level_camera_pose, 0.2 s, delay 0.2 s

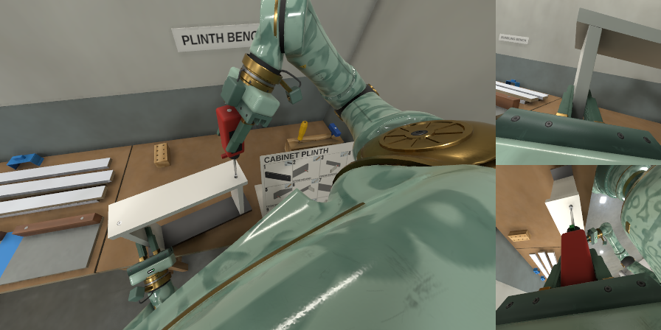R -43 249 250, -46 86 -23, 45 1 -89, 42. L -316 527 128, -41 -38 83, 90 0 44, 18. Base. Head -40 54. Camera 671, 0 81 59, 100 0 0
R489562313454586477545501411042 L421632282459462583590500544018 B500500500 E500500

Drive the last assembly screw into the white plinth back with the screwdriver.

R489564313454586478543500410032 L421632282458462583589500545000
